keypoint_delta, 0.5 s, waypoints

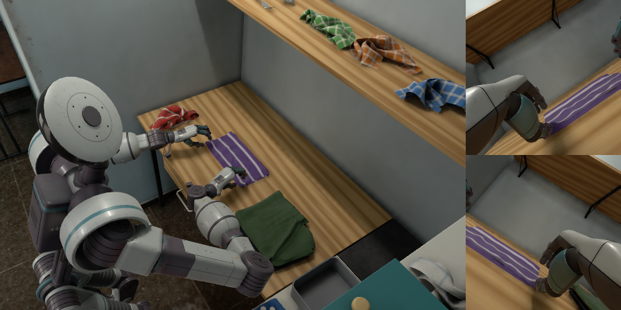R 50 1336 1160, 55 70 45, 55 -71 44, 34, tips 21 31 153, 30 86 154, 6 85 154. L -112 1334 1419, 65 70 29, -65 71 -27, 35, tips 21 -31 153, 30 -86 154, 6 -85 154. Base. Camera 2212, 2 71 70, 100 -2 0

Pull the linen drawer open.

R471490483493508494503496503t500495500i500504500m500505500 L471486482495507496505496501t500504500i500496500m500496500 B500500500
